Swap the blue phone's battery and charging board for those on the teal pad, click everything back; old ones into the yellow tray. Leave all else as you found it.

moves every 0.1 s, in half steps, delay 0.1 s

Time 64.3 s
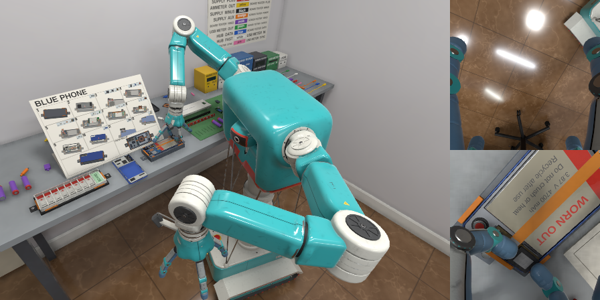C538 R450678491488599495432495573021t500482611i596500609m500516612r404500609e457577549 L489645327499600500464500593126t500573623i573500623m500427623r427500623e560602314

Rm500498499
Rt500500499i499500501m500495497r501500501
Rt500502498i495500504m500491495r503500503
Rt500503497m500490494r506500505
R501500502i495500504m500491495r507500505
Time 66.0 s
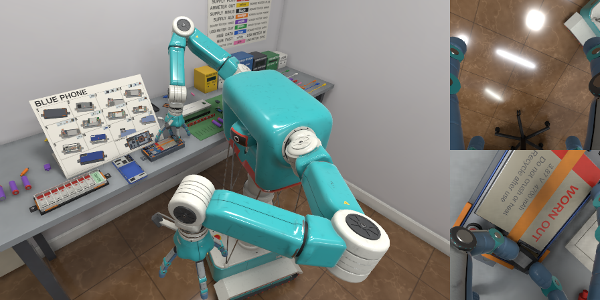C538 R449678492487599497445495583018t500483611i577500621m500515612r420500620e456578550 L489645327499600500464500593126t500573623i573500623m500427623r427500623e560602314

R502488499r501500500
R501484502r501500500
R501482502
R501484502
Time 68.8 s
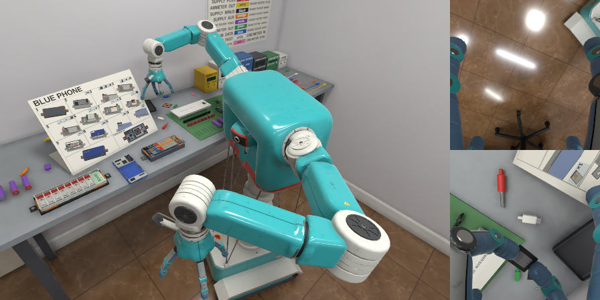C538 R426647533499600500443500583018t500483611i574500622m500515612r424500621e478588584 L489645327499600500464500593126t500573623i573500623m500427623r427500623e560602314

hold
R498502504
R498500504
R498500507503504500500
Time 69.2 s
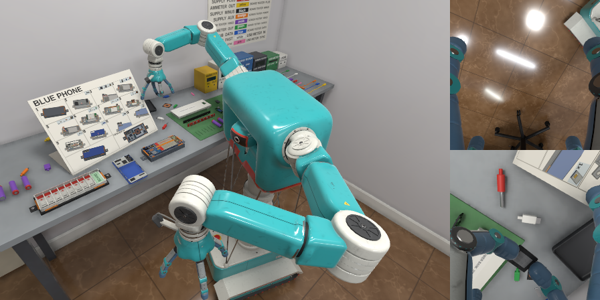C538 R426647533499600500443500582018t500483611i574500622m500515612r424500621e478588584 L489645327499600500464500593126t500573623i573500623m500427623r427500623e560602314

R498500507
R499500508
R499500511502506499500
R499500511503506500500
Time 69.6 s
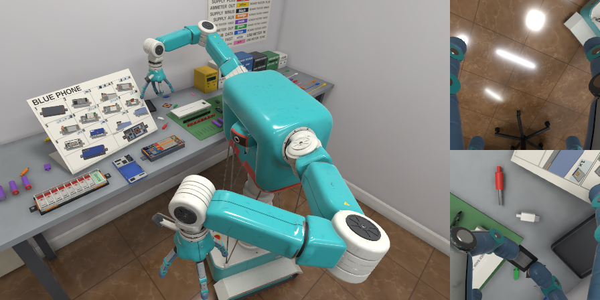C538 R426646534498600500444499583018t500483611i577500621m500515612r424500621e478588585 L489645327499600500464500593126t500573623i573500623m500427623r427500623e560602314

R500500513503506500500e504494499
R500500513
R498500514502506499500
R501502514
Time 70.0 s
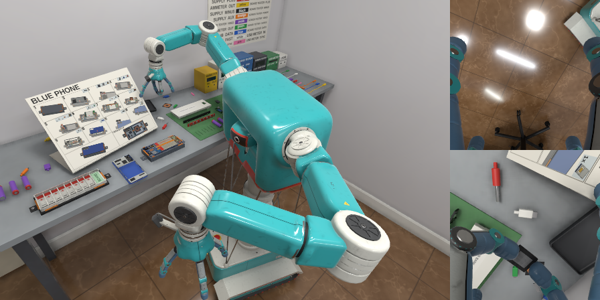C538 R426646535497600501445498583018t500483611i580500619m500515612r424500621e479588586 L489645326499600500464500593126t500573623i573500623m500427623r427500623e560602314

R501502514503506500500i496500502m500492495r501500500e506500501
R500502513502508499500e503496500
R499504511e502496499
R502506512e502496499
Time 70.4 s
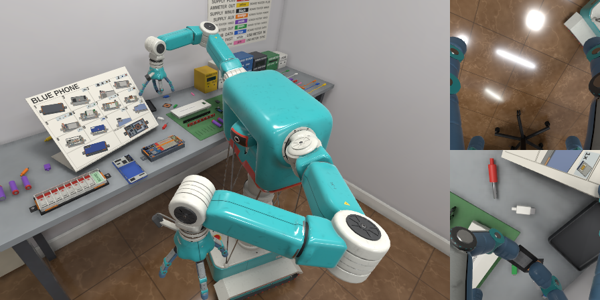C538 R426645537496600501447497585018t500483611i583500617m500515612r425500622e480590587 L489645326499600500464500593126t500573623i573500623m500427623r427500623e560602314

R502506512i495500503
R500506510502506496500
hold
R502508506502506496500
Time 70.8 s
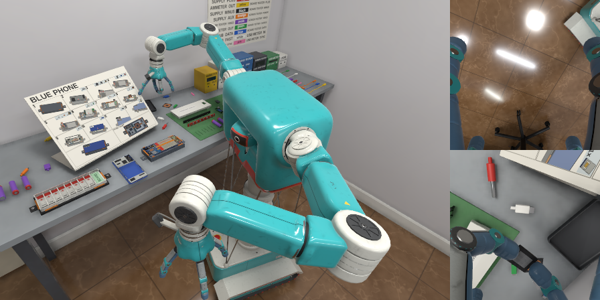C538 R425645538495600500447497585018t500484611i586500616m500515612r425500622e480591588 L489645327499600500464500593126t500573623i573500623m500427623r427500623e560602314

R504510505i494500503e497500503
R503510503501504494500e496502501
R503510503e496496498
R505508503502502493500e493508501
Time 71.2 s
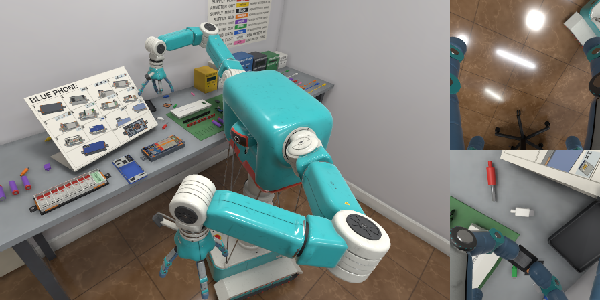C538 R425646537495600499448498585018t500484611i585500616m500515612r425500621e480591588 L489645327499600500464500593126t500573623i573500623m500427623r427500623e560602314

R503508497i496500503e484524503
R502508496502502493500e483520501
R501508494502500493500e483516498
R499506493i494500503
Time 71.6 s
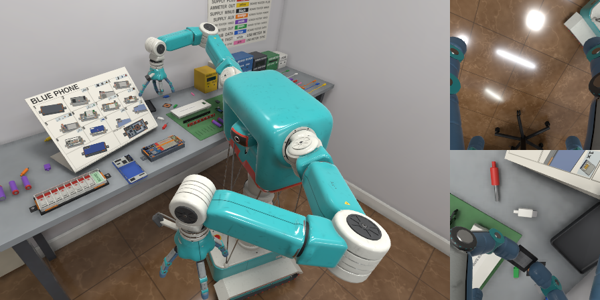C538 R426646537496600499447499585018t500484611i585500617m500515612r425500621e480591588 L489645327499600500464500593126t500573623i573500623m500427623r427500623e560602314

R498504491502500496500
R501502492i494500503
R501502492502500496500e486504496
R499500493e488500494
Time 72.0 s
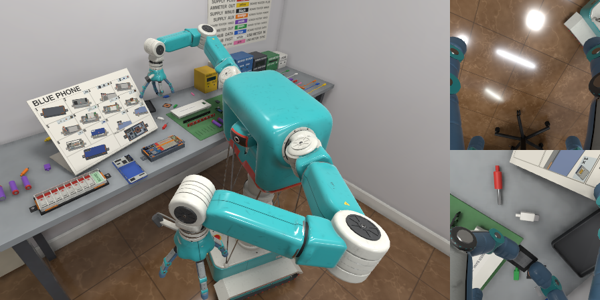C538 R426647535498600499445500584018t500484611i579500619m500515612r425500621e478593587 L489645327499600500464500593126t500573623i573500623m500427623r427500623e560603314

R499498493i497500502
R502500493502500499500
R501498494
R501496494502500499500
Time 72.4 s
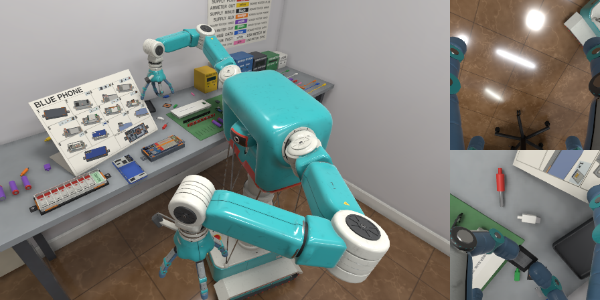C538 R426647534499600500444500583018t500484611i575500622m500515612r425500621e476593587 L489645327499600500464500593126t500573623i573500623m500427623r427500623e560602314

hold
R503498497
hold
R502498499
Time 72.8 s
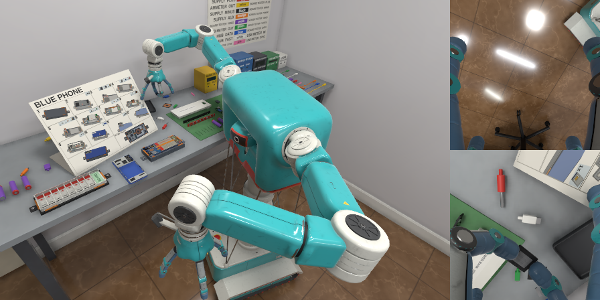C538 R426647533499600500444500583018t500484611i575500622m500515612r425500621e475593586 L489645327499600500464500593126t500573623i573500623m500427623r427500623e560602314

R502498499500498500500
hold
hold
R503502513500502500500
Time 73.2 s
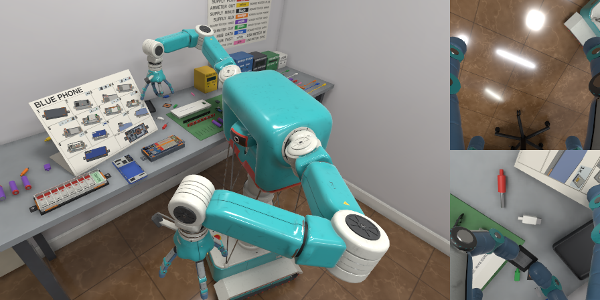C538 R426647533499600500443500582018t500484611i575500622m500515612r425500621e475593586 L489645327499600500464500593126t500573623i573500623m500427623r427500623e560602314

R505508529500504500500t500504497m500494496
R508516552500508500500t500503498i502500499m500495497r498500499
R511524571500510500500t500502498i503500498m500496498r495500498
R514528584500512500500i505500497m500497498r493500497
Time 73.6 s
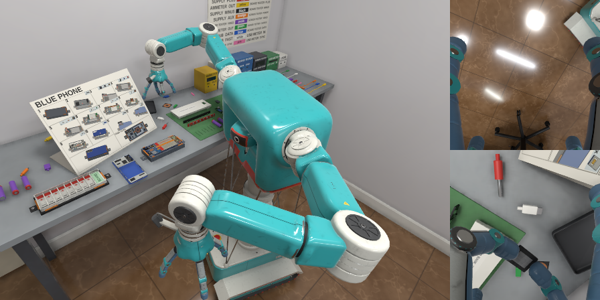C538 R428650541500600500447500585018t500484611i577500621m500515612r424500621e480591588 L489645327499600500464500593126t500573623i573500623m500427623r427500623e560602314

R514530591500514500500t500501499i507500496r492500496
R515532596500514500500i507500496m500498499r493500496
R515532596500514500500i507500496r494500496
R515532596500512500500r495500497
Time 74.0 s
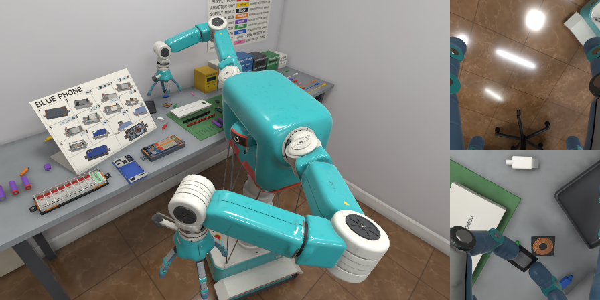C538 R430656558500600500454500589018t500483610i583500618m500515612r417500618e493584590 L489645327499600500464500593126t500573623i573500623m500427623r427500623e560602314

R515534596500512500500i504500497r496500497
R515536593500514500500i503500498r496500498
R514540591502514499500i503500498
R512546585503512500500r498500499
